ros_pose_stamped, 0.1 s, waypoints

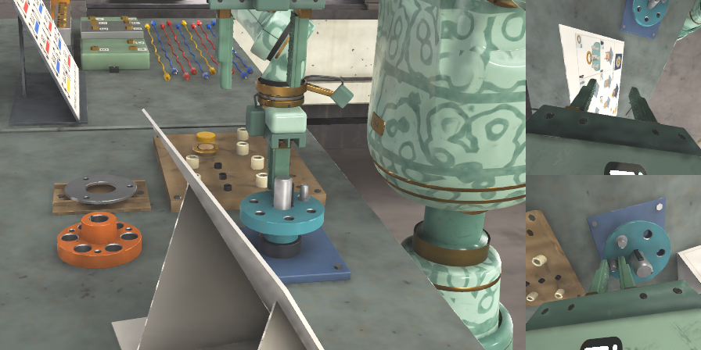R 330 120 74, 0 1 -100, -3 100 1, 18. L 411 385 303, -1 -9 -100, -100 -1 1, 59. Base. Camera 565 1196 515, -18 -91 -36, -98 18 4
right_pose: {position: {x: 0.3303, y: 0.1198, z: 0.0737}, orientation: {x: 0.014, y: -1.000, z: -0.004, w: 0.002}}
right_gripper: {position: 0.0179}
left_pose: {position: {x: 0.4112, y: 0.3848, z: 0.3027}, orientation: {x: 0.711, y: -0.701, z: 0.030, w: 0.035}}
left_gripper: {position: 0.0593}
base: {forward: 0.0000, left: 0.0000, turn_left: 0.000}

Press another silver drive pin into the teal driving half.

right_pose: {position: {x: 0.3300, y: 0.1156, z: 0.1106}, orientation: {x: 0.011, y: -1.000, z: -0.003, w: 0.000}}
right_gripper: {position: 0.0176}
left_pose: {position: {x: 0.4119, y: 0.3844, z: 0.3028}, orientation: {x: 0.710, y: -0.703, z: 0.029, w: 0.034}}
